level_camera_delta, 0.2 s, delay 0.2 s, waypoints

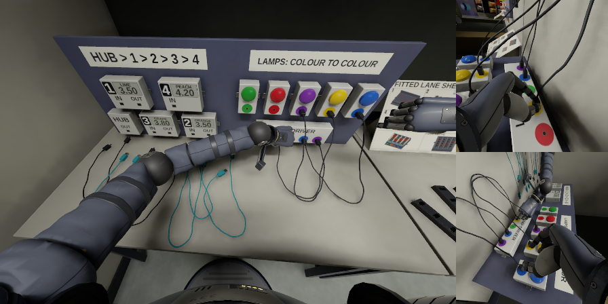R 455 267 341, 6 67 74, -100 0 7, 18, tips 15 24 124, 15 70 125, 6 43 74, -10 40 66, -22 39 59. L 214 446 466, 10 68 72, -99 1 13, 2, tips 18 -34 123, 16 -58 125, 7 -45 63, -10 -43 56, -22 -42 51. Base. Head 0 48. Camera 1331, 0 74 67, 100 0 0

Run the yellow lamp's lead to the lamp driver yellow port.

R500501503500500500499t500500500i500500500m500499499r500500500l500500500 L494504521502499500498t502467484i507535480m500500500r500500500l501501501 B500500500
